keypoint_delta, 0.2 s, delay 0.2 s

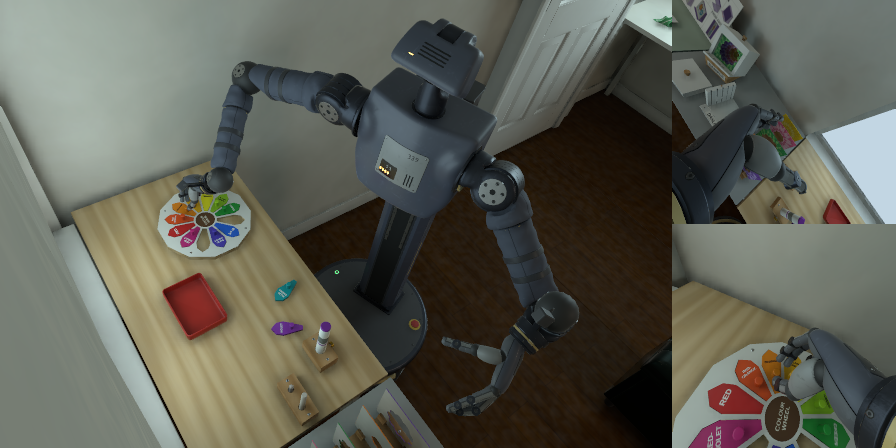R -316 1258 1027, -27 95 -14, -53 -2 85, 22, tips 15 29 124, 24 66 125, 6 66 125, -10 40 66, -21 39 60. L 320 870 352, -89 45 11, -6 -35 94, 96, tips 15 12 123, 21 -106 124, 4 -106 125, -13 -107 122, -28 -104 102. Base. Camera 1317, 10 78 61, 99 -12 0

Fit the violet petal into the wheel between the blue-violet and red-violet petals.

R527473462524505501506504498t500499500i500500500m500500500r500500500l500500500 L500500500
